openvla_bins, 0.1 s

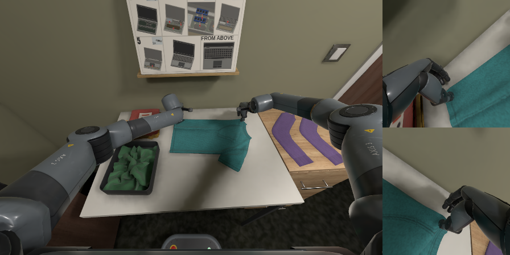R 297 -63 851, 0 64 77, 4 -77 64, 29, tips 17 24 123, 26 69 125, 6 69 124, -15 69 121. L -68 -64 859, 0 65 76, -5 76 -65, 28, tips 17 -24 123, 26 -69 125, 6 -69 124, -15 -69 121. Base. Head 0 49. Camera 641, 0 -66 -75

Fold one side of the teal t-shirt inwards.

128 126 125 130 128 128 75 128 128 128 128 128 128 128 128 128 128 128 128 127 126 126 131 129 128 75 128 128 128 128 128 128 128 128 128 128 128 128 128 128 128 128 128
